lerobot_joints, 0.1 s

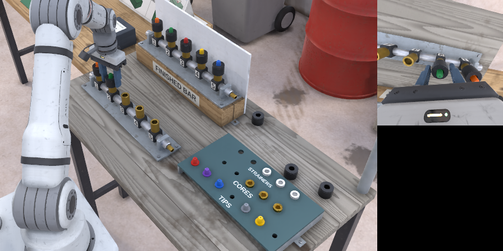R joints -49 39 89 0 52 29, 446 451 99, 0 0 -100, -35 94 0, 47. Torso joints 517. Base. Camera -29 -668 1048, 41 59 -70, 82 -58 -1
{"j1.pos": -49.4, "j2.pos": 39.2, "j3.pos": 89.4, "j4.pos": 0.1, "j5.pos": 51.8, "j6.pos": 29.0, "grip.pos": 43, "t1.pos": 517.1, "forward.pos": 0.0, "left.pos": 0.0, "turn_left.pos": 0.0}

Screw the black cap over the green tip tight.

{"j1.pos": -49.4, "j2.pos": 39.2, "j3.pos": 89.3, "j4.pos": 0.1, "j5.pos": 51.8, "j6.pos": 29.1, "grip.pos": 8, "t1.pos": 517.1, "forward.pos": 0.2, "left.pos": 0.0, "turn_left.pos": 0.0}
